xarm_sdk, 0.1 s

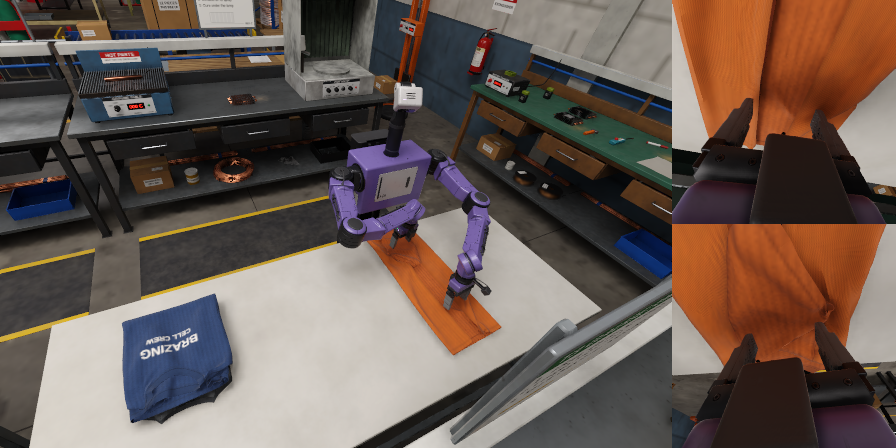R 260 -5 878, -11 0 -99, 11 -99 -1, 84. L 615 22 875, 11 0 -99, -11 99 -1, 84. Base. Camera 1046 -778 1909, -65 35 -67, 42 91 7
right.set_servo_cartesian([260.0, -5.2, 878.5, -179.3, 6.1, 6.2])
right.set_gripper_position(759)
left.set_servo_cartesian([615.2, 21.8, 875.2, -179.5, 6.3, -173.8])
left.set_gripper_position(758)
base.move(0.0, 0.0, 0.0)

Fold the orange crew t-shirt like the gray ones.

right.set_servo_cartesian([309.7, -41.4, 899.1, -179.6, 3.1, 16.2])
right.set_gripper_position(741)
left.set_servo_cartesian([620.0, 40.4, 891.5, -179.7, 3.0, -164.0])
left.set_gripper_position(740)
base.move(0.3, 0.0, 0.0)
